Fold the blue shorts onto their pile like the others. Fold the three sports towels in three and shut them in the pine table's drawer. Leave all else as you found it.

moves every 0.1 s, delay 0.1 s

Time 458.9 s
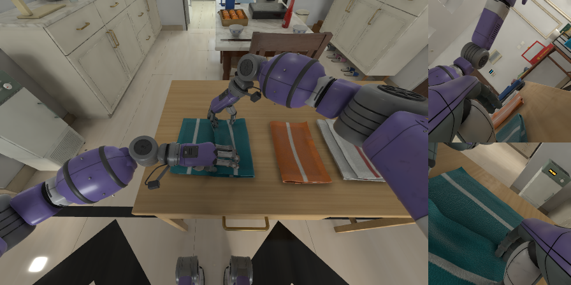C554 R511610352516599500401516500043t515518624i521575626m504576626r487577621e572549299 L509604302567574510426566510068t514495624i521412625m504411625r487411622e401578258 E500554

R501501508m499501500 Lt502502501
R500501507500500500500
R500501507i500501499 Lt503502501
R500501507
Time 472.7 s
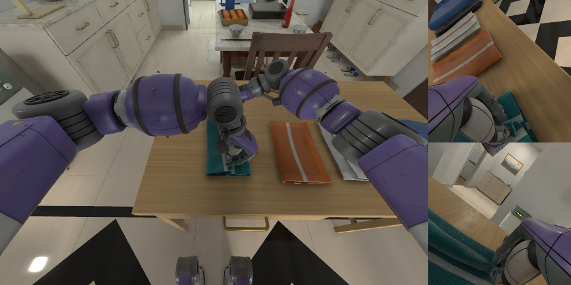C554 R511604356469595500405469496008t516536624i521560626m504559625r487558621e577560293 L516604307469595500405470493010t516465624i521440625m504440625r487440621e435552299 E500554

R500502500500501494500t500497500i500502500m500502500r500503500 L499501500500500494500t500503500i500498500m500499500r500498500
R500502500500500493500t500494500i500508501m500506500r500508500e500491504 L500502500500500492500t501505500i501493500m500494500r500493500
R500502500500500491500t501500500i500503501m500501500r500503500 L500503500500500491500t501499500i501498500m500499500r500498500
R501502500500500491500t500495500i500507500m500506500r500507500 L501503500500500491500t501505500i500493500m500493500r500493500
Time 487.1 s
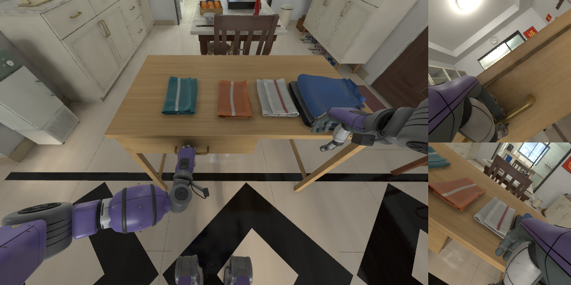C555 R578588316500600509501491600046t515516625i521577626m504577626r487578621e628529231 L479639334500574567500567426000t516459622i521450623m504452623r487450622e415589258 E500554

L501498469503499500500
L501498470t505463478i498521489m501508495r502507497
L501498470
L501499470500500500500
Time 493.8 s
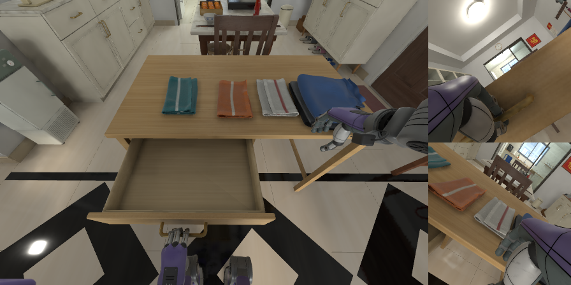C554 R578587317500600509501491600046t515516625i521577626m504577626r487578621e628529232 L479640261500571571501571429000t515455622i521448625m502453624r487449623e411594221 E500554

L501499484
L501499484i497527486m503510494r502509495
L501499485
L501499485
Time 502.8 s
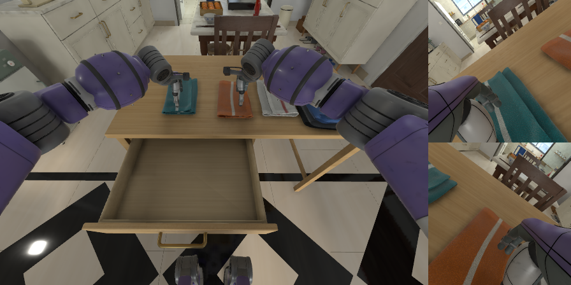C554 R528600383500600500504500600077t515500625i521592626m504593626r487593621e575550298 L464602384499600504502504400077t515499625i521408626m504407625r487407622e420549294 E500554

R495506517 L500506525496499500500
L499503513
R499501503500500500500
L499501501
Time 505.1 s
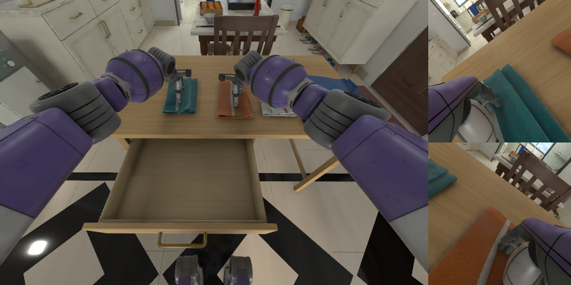C554 R525610391500600501504499600077t515500625i521592626m504593626r487593621e561553300 L463610397500600500503500400077t515499625i521408626m504408625r487407622e442550301 E500554

Rt501500500m500501500
Rt501501500m500500499r500499500
Rt501507501i500498500m500498500r500496500 Lm501499500
Rt501512501i500495500m500496500 L500502500
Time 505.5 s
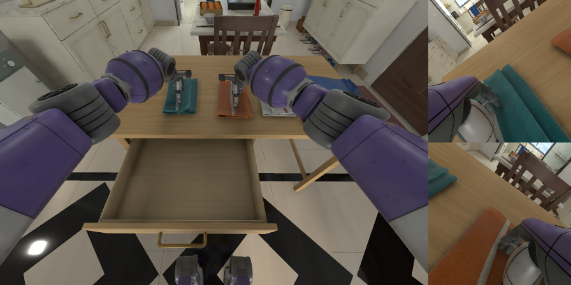C554 R525610391500600501504499600077t515500624i521593626m504592625r487592621e560553300 L463610397500600501503501400077t515500625i521407625m504407625r487407622e442550301 E500554

R500502500t501513500i500494500r500496500 Lm501498500
Rt500507500i500496500r500497500
Rm500497500r500496500
Ri500497500m500496500r500495500 L500502500m500499500
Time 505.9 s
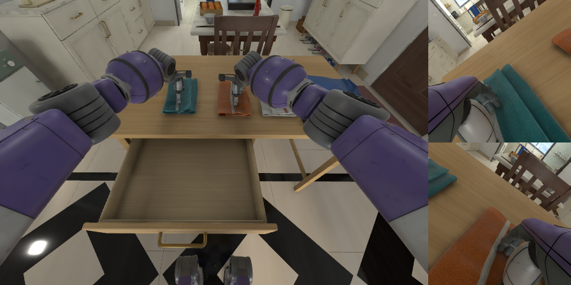C554 R525610391500600501504499600063t516510625i521588626m504589625r487588621e560553300 L463610396499600501503501400077t515499625i521407625m505407625r487407622e442550301 E500554

Rt500499500i500498500 Li500499500
Rr500497500 Lt500500499i499499500
Li499499501
Rt500498500 Lm499499500
Ri500500499r500499500 L499501500
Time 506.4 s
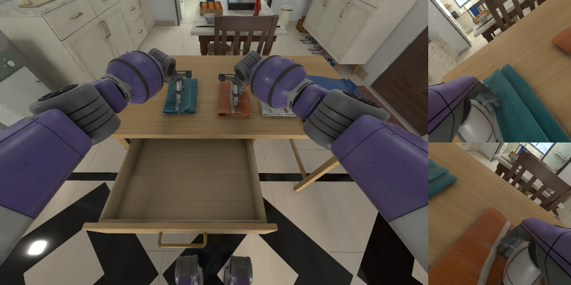C554 R525610391500600501504499600062t516510625i521587626m504587625r487583621e560553300 L463610396499600501503501400078t515500624i521406625m504407625r487407622e442550301 E500554

R496502497 L497502496
R492502494t500498499 L494502492t500500501i501500500
R487502489500499500500 L490502486
R485502487t500499500r500499500 L488502482
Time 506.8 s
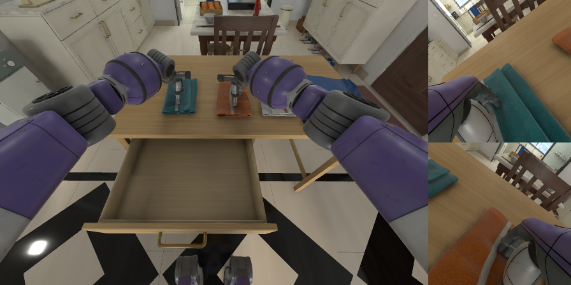C554 R524610390500600501504499600064t515508625i521587625m504587625r487582621e561553300 L462610395500600501503501400078t515499624i520406626m504406625r487407622e438551300 E500554

R483502485t500501500i500499501m500498500r500498500 L487502480
R482502485i500498501 L487503480499501500500m500500501
R482502485 L486502480
R483502485499499500500 L487502480t499500500i500499500r500501500
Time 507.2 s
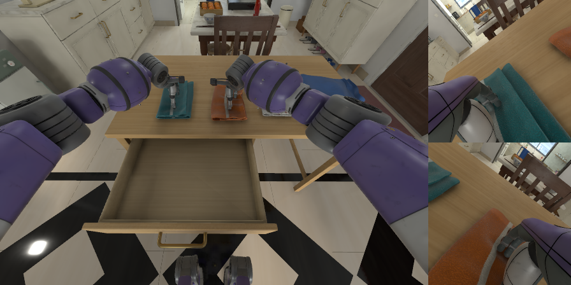C554 R517610385500600501503499600063t514508624i521587625m504586625r487581621e562555299 L458610388499600501503501400077t515498625i521406626m504406625r487407622e425553296 E500554

R482503485 L487503480t500494500i500502500m500502499r500504500
R482503485 L487503480t500488500i500506500m500504499
R482502485500499500500 L486503480t500484500i500509501m500506500
R482502485 L486503480499501500500t500489499i500508500m500506500r500504500
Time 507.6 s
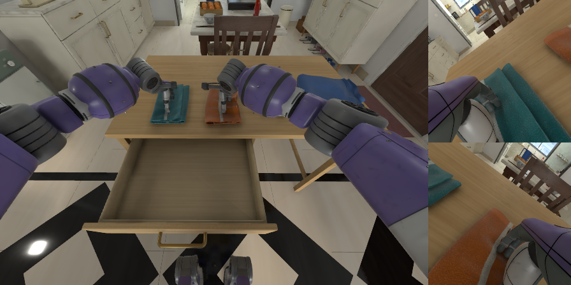C554 R511610379500600501502499600062t514509624i521586626m504586625r487580621e562557299 L453610380500600501502501400071t516493625i521407626m504407625r487410622e416554290 E500554

R482503485 L487502480t499495499i500507500m500506500r500506500
R481503485 L487503480t499500500m500506500r500508500
R482502485 L487503480t499502500i500504499m500506500r500508500
R482502485499499500500 L486503480m500505500r500506500
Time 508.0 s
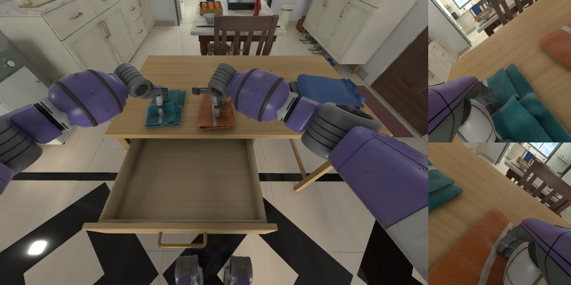C554 R504610373500600501502499600062t514509624i521586626m504585625r487580621e561559298 L448610373500600501501501400053t516482624i521415626m504414625r487416622e407554284 E500554

R482502485 L486503479499501500500i500503500m500504500r500505500
R482503485 L487503480m500503500r500504500
R482503485 L487502480i500502500m500503500
R483502486500499500500 L488503481
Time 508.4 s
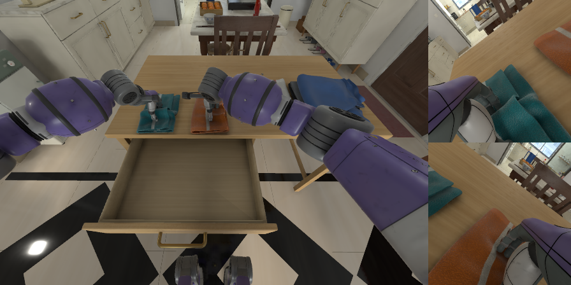C554 R498610368500600501501499600062t514509624i521586626m504585625r487580621e559560298 L443610366500600501501501400050t516482624i521417625m504418625r487422622e400554278 E500554

R486502488 L489503484
R490503491 L493503489r500501500
R494503495 L496503493
L498503497
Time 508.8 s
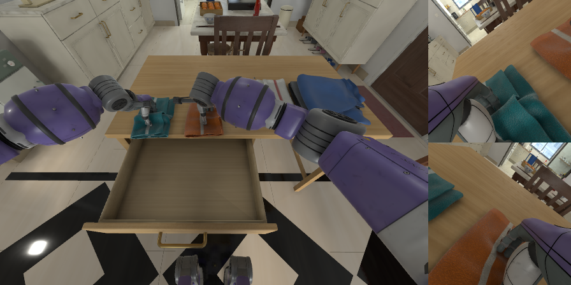C554 R492610363500600501500499600062t514509624i521586626m504585625r487580621e557561298 L439610359500600501501501400049t516483624i521418625m504419625r487424622e395553273 E500554

Lr500501500
hold
L499503499500501500500
R499502499t501499500i500500499r500502500 Lt499503500r500498500
Rt501497500i500501500m500502500r500506500 Lt499505500i500499500m500498500r500494500
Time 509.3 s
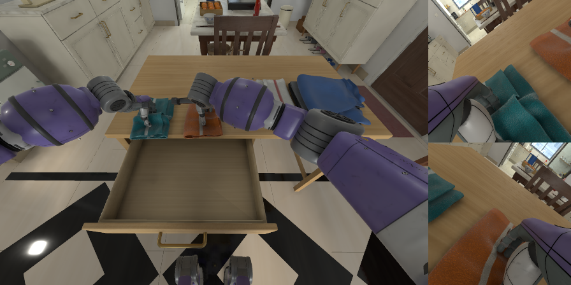C554 R491610363500600501500499600062t514509624i521586626m504585625r487580621e556561298 L438610358500600501500501400049t516483624i521418625m504420625r487424622e394553272 E500554

Rt501496500i500502500m500503500r500509500 L500503500499500500500t499507500i500498500m500497500r500492500
Rt501496500i500502500m500503500 Lm500497500
Rt501496500i500502500m501503500 Lt500506501m500497501r500496500
Lt500505501i500498501
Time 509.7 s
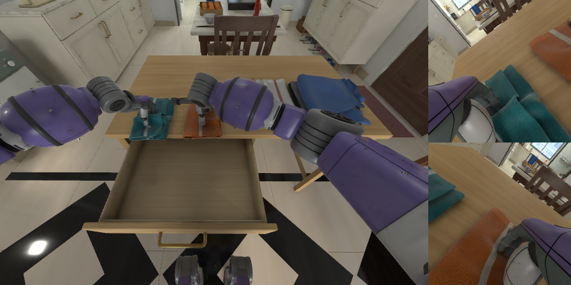C554 R491610362500600501500499600066t514507624i521588625m504587625r487588622e556562298 L438610358500600501500501400055t515487624i521417625m504418625r487418622e394553272 E500554

Rt501497500m501502500
Rt501496500i500502500m500503500r500502500 Lt500505500i500497500m499496500r500498500
R500502499m500503500 Li500496500m499496500r500497500
R499502498t501495500i500503500m500505501r500503500 Lt500506500i500494500m499494500r500496500
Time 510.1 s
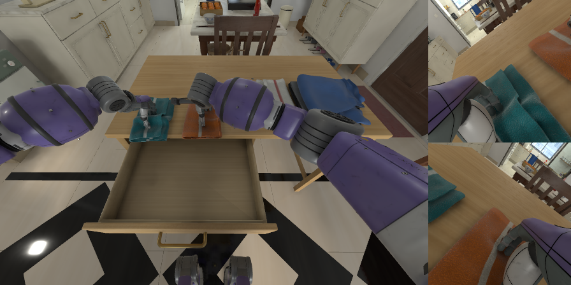C554 R491610362500600501500499600069t515505624i521589625m504589625r487589621e556562298 L438610358500600501500501400060t515491625i521416626m504416625r487416622e394553272 E500554

Ri500503500 L500502500t500506500i500494500m500494500r500496500
R499503498t501495500i500504500m500505501r500502500 Lt500507499i500494499m500493500r500496500
R499503498 L500503500t500506499i500494499m500493500r500497500
R499502497t500496500i501503500m500504500r500502500 Lt500507499i500494499m500493500r500496500
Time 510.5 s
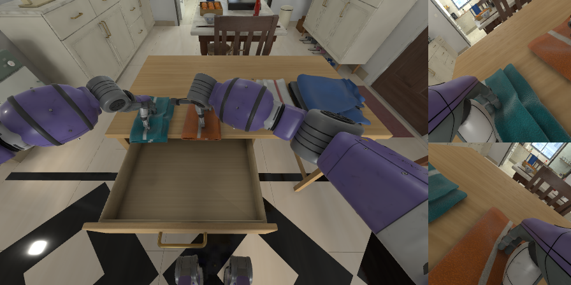C554 R490610362500600501500499600078t515500624i521593625m504593626r487592621e556562298 L438610358500600501500501400072t515497625i521410626m504410625r487411622e394553272 E500554

Ri501503500 Li500495500m500494500
R499503498t500495499i501504499m500504499r500503500 L500502500t500506500i500495500m500494500r500496500
R499503498t501495499 Lt501506500i500495500m500494500r500496500
R499502497m500503499 Lt501506500i500496500m500493500r500496500
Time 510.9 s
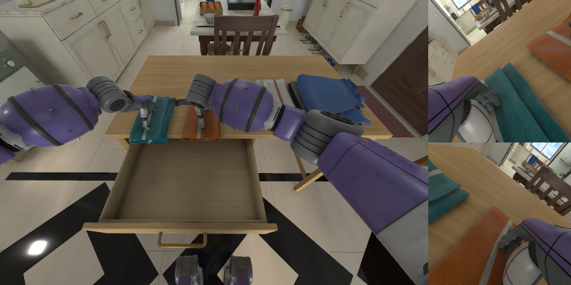C554 R490610361500600501500499600082t515499625i521596626m504596626r487594622e556562297 L438610358500600501500501400081t515501624i521404625m504405625r487408622e394553272 E500554

L500503500
R500502499i500501501 Lt500501500i500501500m500498500r501500500
Ri500500501m500500501 L500503500t500489501i500508501m500505500r500504500
Rt500498500i500499501m500499501 Lt501474501i500515502m500510500
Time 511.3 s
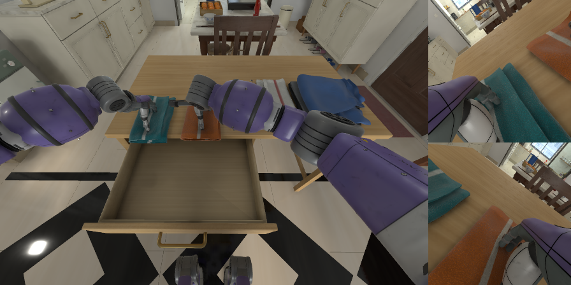C554 R490610360500600501500499600087t515496624i521598625m504599625r487596622e556562297 L438610358500600501500501400089t515505625i521401625m504400625r487404622e394553272 E500554

Lt501461498i500522501m500514500
Rt500502500r500499500 Lt501470498r500503500
Rt500510501i500496501m500498500r500497500 Lt501487498i500511499m500508500r500506500
Rt500519501i499491501m500495500 Lt501491496i500514497m500515499r500511500
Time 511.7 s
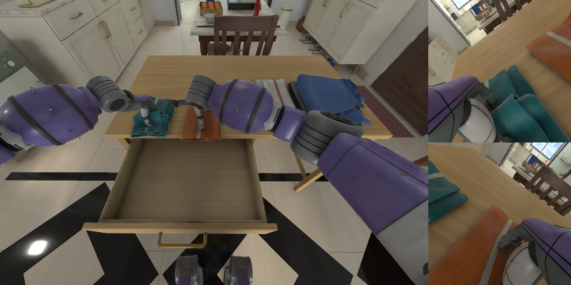C554 R490610360500600501500499600087t515496624i521598626m504598625r487596622e556562297 L438610358500600501500501400042t516473624i521419626m504413625r487409622e394553272 E500554

Rt501524501i499488501m500493500 Lt500497498i500512498m500514499r500515500
R500503500t500515500i500492500r500498500 Lt500500499i500507499r500517500
Rt500506499i500495500m500495500r500495500 Lt499504501i500502500m500505500r500513500
Ri500495499m500494500r500492500 Lt499504501r500509500
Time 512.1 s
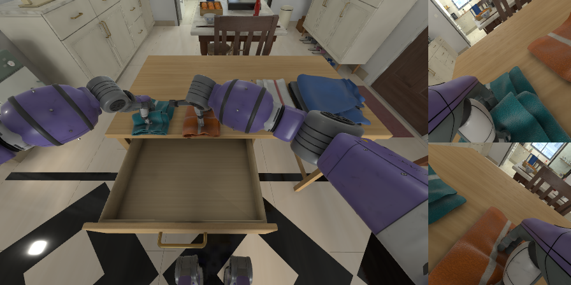C554 R490610360500600501500499600061t515515625i521589626m504593625r487593621e556562297 L438610358500600501500501400026t516469622i521430625m504427624r487424622e394553272 E500554

Rt500499499r500491500 Lt499504501
Rm500495500 Lt499504501r500503500
Rm500496500r500494500 Li500500501
Ri500498500 Lt500503501i500499501m500501501
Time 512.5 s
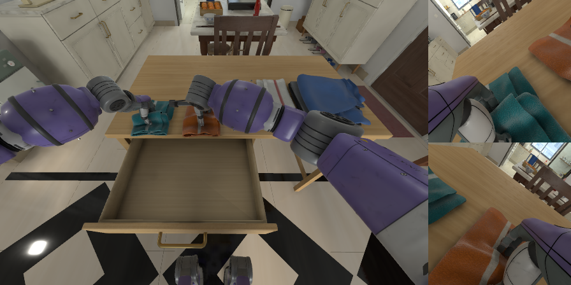C554 R490610360500600501500499600057t515515624i521585625m504588625r487584621e556562297 L438610358500600501500501400028t515473623i521430625m504428625r487432622e395553272 E500554

Rt500495501i500502501m500501501r500502501 Lt500509502i500493502m500495502r500495501
Rt500484501i500511501m500511501r500512501 L500503500t500524502i500481502m500480502r500480503
Rt500475499i500519499m500518500r500520500 Lt500534500i500468500m500470501r501472502
Rt500476498m500518499r500521499 Lt500532498i500468497m500473500r501467498
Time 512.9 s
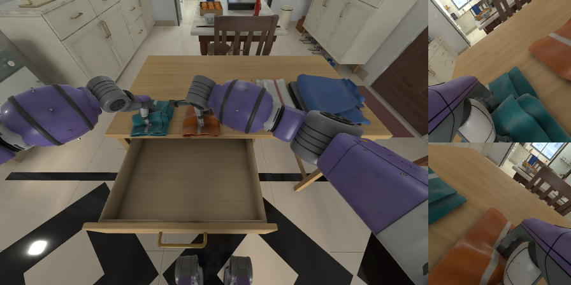C554 R490610360500600501500499600058t515513624i521586626m504587626r487582622e556562297 L438610358500600501500501400034t515477624i521428626m504427626r487430623e395553272 E500554

Rt500481496i501514496m501514498r500515499 Lt500526495i501475494m500476497r501472495
Rt500487496i501509497m501511499 Lt500518494i501485494m500483496r500479494
Ri501507497 Lt500512495m500486496r500491497
Rm500505499 Lr500502500
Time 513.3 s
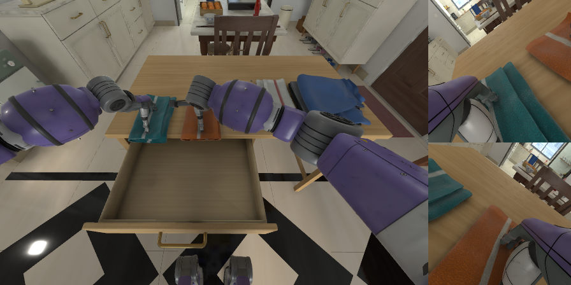C554 R490610360500600501500499600096t515486622i521607624m504607625r487606622e556562297 L438611358500600501500501400096t515515622i521392623m504393625r488390621e395553272 E500554

Lt500502499m500496499r500506502
Rt501500499i500501499m500502499 Lt501499500i500496498m500499500
Rt501502500m500501500 Lt501497501i500497499m500501501
Rt501503500i500502499m500500501 L500502501t501495502i500498499m500503502
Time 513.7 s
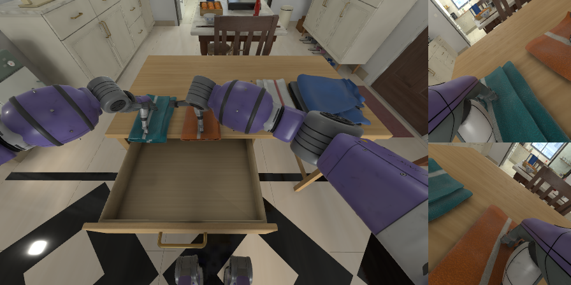C554 R490611360500600501500499600096t515482621i521607624m504610624r487607622e556562297 L438611358500600501500501400096t515520619i521391623m504386623r488392621e395553272 E500554

Rt500505502i500502499m499499501 Lt500493503m500504502
Rt500507502m499498500 Lt500491503i500501500m501505501
Rt500508503i500502499m499498500 Lt500490503m501505501
Rt500509503m499498500 Lt500490503i500502501m501506501
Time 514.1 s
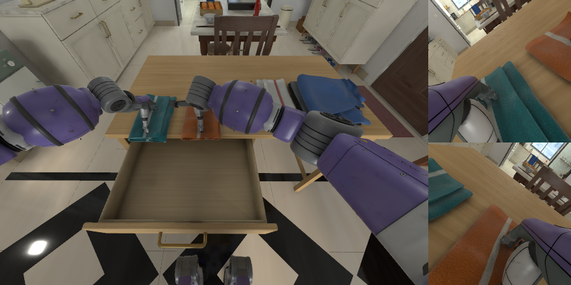C554 R490611360500600501500499600096t515486621i521606624m504610625r487607622e556562297 L438611358500600501500501400096t516516621i521390622m504388624r488392621e395553272 E500554

Rt500508503m500497501 Lt500491503i500503501m500506502
Rt501507502 Lt500491503m500506502
Rt501506501m500497501 Lt500492502i500503501m500506502
Rm500497501 Li500502501m500506501
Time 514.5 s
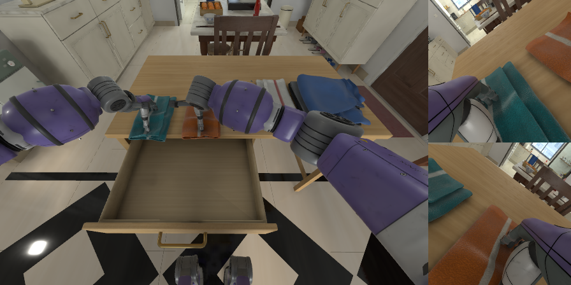C554 R490610360500600501500499600096t516492624i521605624m504608625r487607622e556562297 L438611359500600501500501400096t516509624i521393623m504392625r488393621e395553272 E500554

Rt500502500i500503499 Li500504501
Rt500500499m500497501 L500502499t500496501i500505502
Rt500498499 Lt500497500i500505501
Rm500497500 Lt500498500i500505501
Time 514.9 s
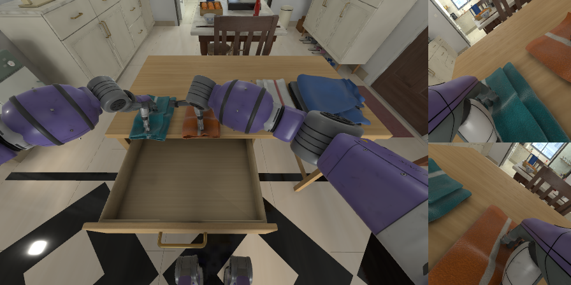C554 R490610360500600501500499600096t516494624i521607624m504607625r487607622e556562297 L438610358500600501500501400096t515506625i521396624m504394626r488393621e395553272 E500554

Lt500499500i500505501
Ri500499500m500497500 Lt501500500i500504501
Lt501500499i500505501m500502500
Lt500502499i500505501m500501500
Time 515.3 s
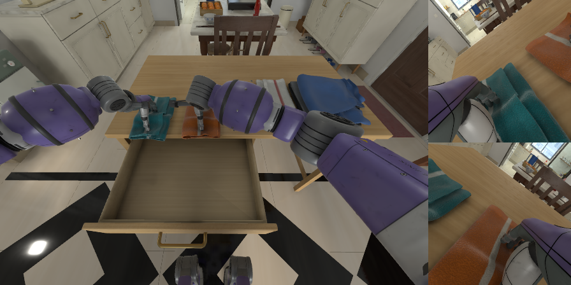C554 R490610360500600501500499600096t516492623i521608623m504606625r487607622e556562297 L438610358500600501500501400094t515506624i521399625m504395626r488393621e395553272 E500554

Li500505501
Ri500499500 Li500505502m499500500
Ri500498501 Lt501500500m500499500
Li499505501
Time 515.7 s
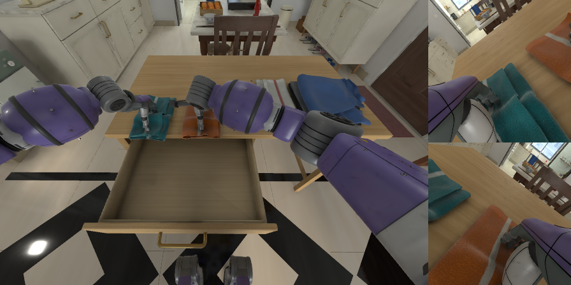C554 R490610360500600501500499600096t516492623i521607623m504606625r487607622e556562297 L438610358500600501500501400094t515508623i521403626m504396626r488393621e395553272 E500554

L499502499m500498500
Rt499500500i500498500 Li500503500
Li500501500m499498500
Ri500498500 Lm499497500
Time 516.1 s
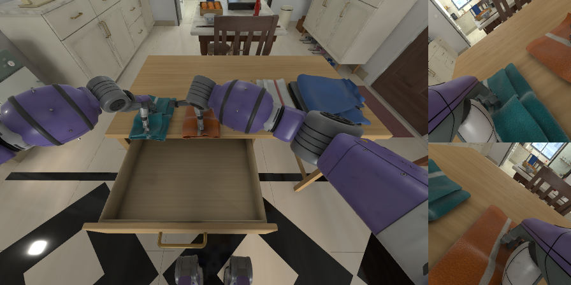C554 R490610360500600501500499600096t516492623i521606624m504606625r487607622e556562297 L438610358500600501500501400093t516508623i520405627m504395626r488393621e395553272 E500554

Ri500497501
Ri500495502 Lm499497499
Ri500494502
Ri500493502
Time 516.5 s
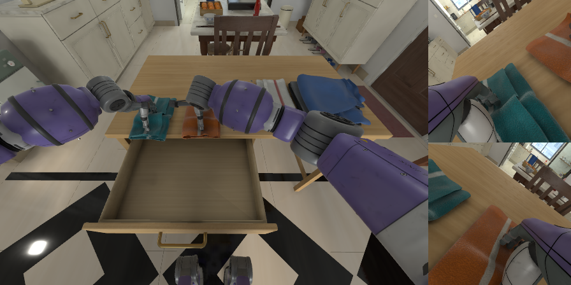C554 R490610360500600501500499600096t516492623i521603625m504606625r487607622e556562297 L438610358500600501500501400094t516508623i520404626m504394625r488393621e395553272 E500554

Ri499494502
Ri499494501 Lm500498500
Li501501500
Rm500499501
Ri500497501
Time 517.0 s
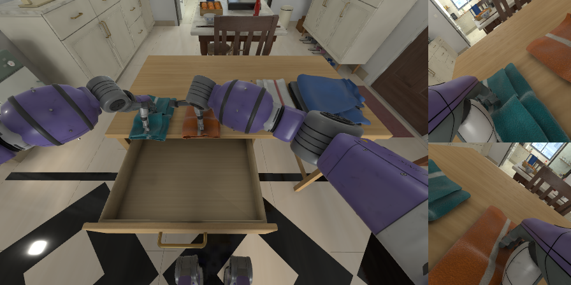C554 R490610360500600501500499600095t515492623i520598626m504605625r487607622e556562297 L438610358500600501500501400094t516508623i520404626m504393625r488393621e394553272 E500554

Rm500500501 L500502500
Ri501496501
Li500502501
Rt501500500
Ri500498500m500501499 Lm500499500
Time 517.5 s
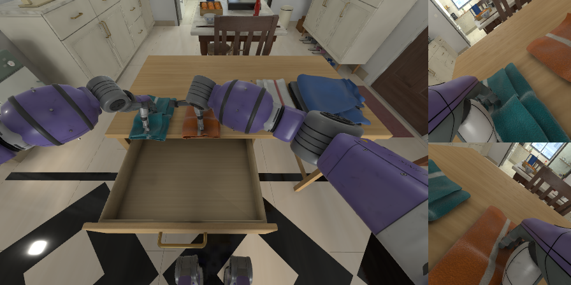C554 R490610360500600502500498600094t515492623i521596626m504605626r487607622e556562297 L438610358500600501500501400094t516508623i521404626m504393625r488393621e395553272 E500554

hold
L500503501i500501500
R500502500i500498501 L500502501
Rm499501500 L500502501i500499500
Ri500497501 L500502501t499500500m500499500
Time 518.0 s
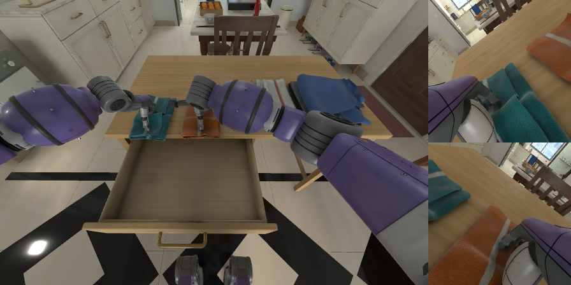C554 R490610360500600501500499600094t516492623i521597626m504606625r487607622e556562297 L438610359500600501500501400094t516508623i521405627m504393625r488393621e395553272 E500554

R500502501 L500502502
Ri500498500 Li500499499
Rt499500500i500499500 L500502502t500499500i500498499
Li500497499
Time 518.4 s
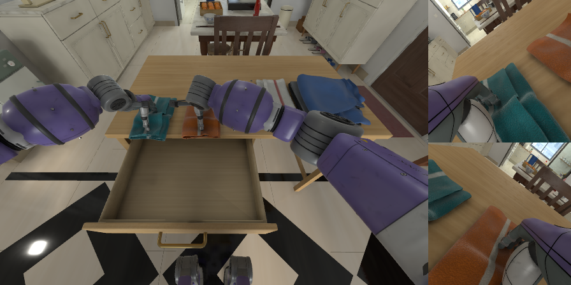C554 R490610360500600501500499600094t516492623i521596627m504606625r487607622e556562297 L438610359500600501500501400095t515509623i521404627m504393625r488393621e395553273 E500554

Ri501500500m500502500 Li501497499
L500502501
R501502501 L500502502
Rt500501500 Li500499500m500501500
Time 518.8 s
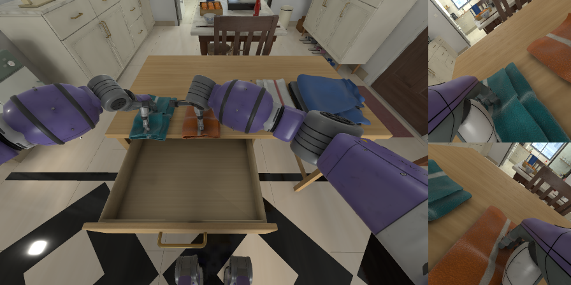C554 R490610360500600501500499600094t515492623i521596626m504606625r487607622e556562297 L438610359500600501500501400096t515509623i521402626m504393625r488393621e395553273 E500554

L499501502i500501501
R500502501i500501500 Li500502501
L500502502t500499500
Li499502500
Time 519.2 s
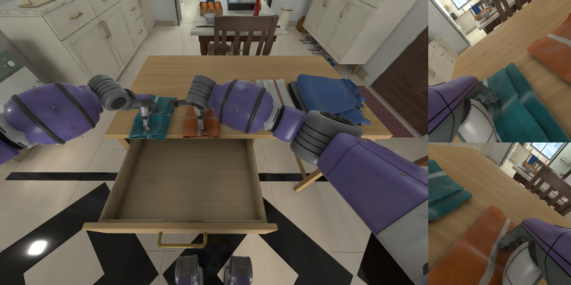C554 R490610360500600501500499600094t515492623i521597626m504606625r487607622e556562297 L438610360500600501500501400096t516509623i521402626m504394625r488393621e395553273 E500554

L500502502i499501500
R500502502
hold
Rm500501499 L499502502
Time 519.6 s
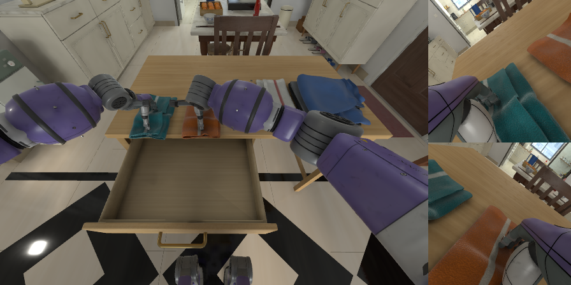C554 R490610360500600501500499600095t515492623i521597626m504607625r487607622e556562297 L438610360500600501500501400095t515509623i521403626m504394625r488393621e396553274 E500554

Rt501500500
Ri500501499
Lm500499500
hold
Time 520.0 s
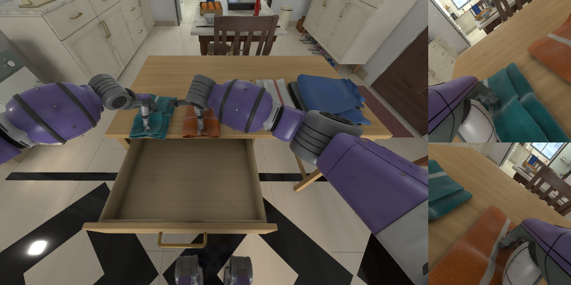C554 R490610361500600501500499600095t516492623i521597626m504607625r487607622e556562297 L438610361500600501500501400095t516509623i521403626m504394625r488393621e396553274 E500554

hold
Ri500499501m500500501
Ri500498501
hold
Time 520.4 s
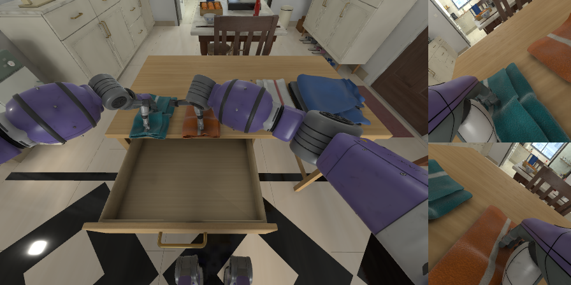C554 R490610361500600501500499600096t516492623i521598626m504607625r487607622e556562297 L438610361500600501500501400095t516509623i520403626m504394625r488393621e396553274 E500554

hold
Ri500498500
Lt501499500i500499500
Lm500498501
hold
Ri500498501
Ri500497501m501500500
Lm500500499
hold
Li501499500
hold
Rm500501500
Rt500501500 Li500499499
Ri499498500 Li500498499
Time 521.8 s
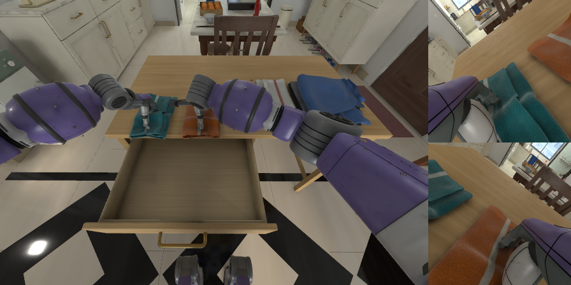C554 R490610361500600501500499600095t516491623i521597626m504606625r487607622e556562297 L438610361500600501500501400096t516508623i521402626m504393625r488393621e396553274 E500554

hold
Lm499501500
hold
Li499500500
Li500501500
Ri500497501m500501499
Li500501500
Li500502501
Rm499500500 Li500503501m500501501
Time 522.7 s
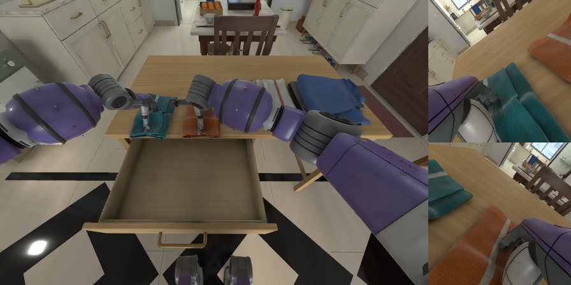C554 R490610361500600501500499600095t516492623i520596626m504606625r487607622e556562297 L438610361500600501500501400096t516508623i521401626m504393625r488393621e396553274 E500554

hold
Li500503501
Ri500498500
Lm500501500
Ri501499500m500501501
hold
Li500501500
R501501500t500504501i500495501m500496500r500496500 L500501500t500495502i500504501m500505500r500504500
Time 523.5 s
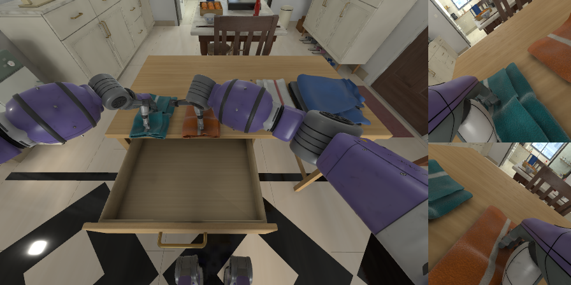C554 R490610361500600501500499600095t516492623i521597626m504606626r487607622e556562297 L438610361500600501500501400095t516508623i521403627m504394625r488393621e396553274 E500554

R501498501499500500500t500502500i500497501m500498500r500499500 L500498500499500500500t500497501i500501500m500503500r500502500
R501495501498500500500t500504501i500494502m500495500r500497500 L501495501498500500500t500496501i500503501m500506500r500504500
R500494502497500499500 L501493501498500500500i500501500
R500494502t499503503i500494502m500493500r500495500 L501494503498500500500t499497502i500504501m500507500r500505500
